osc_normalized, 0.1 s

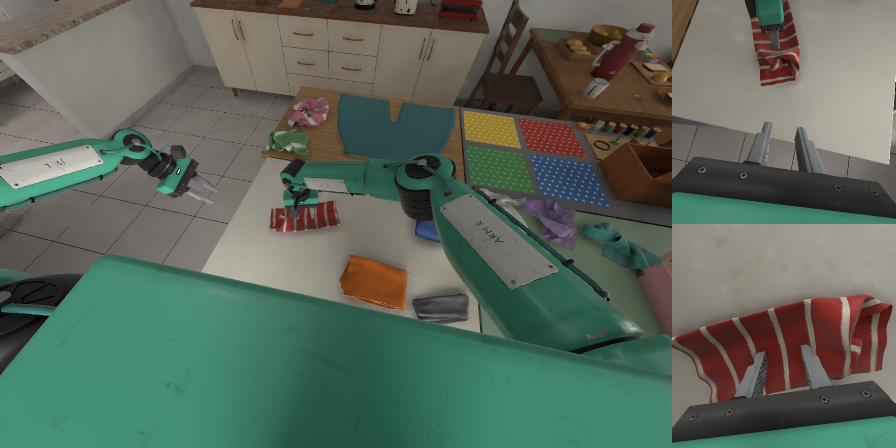R 550 224 819, 0 0 -100, -29 96 0, 44. L 469 479 969, 13 -50 -86, -99 -3 -13, 30. Base. Head 12 58. Camera 122 19 1502, 52 11 -85, 21 -98 0

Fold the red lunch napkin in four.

[0.002, 0.001, -0.006, 0.000, 0.000, 0.000, 0.20, 0.000, 0.000, 0.000, 0.000, 0.000, 0.000, 0.45, 0.000, 0.000, 0.000, 0.000, 0.000]
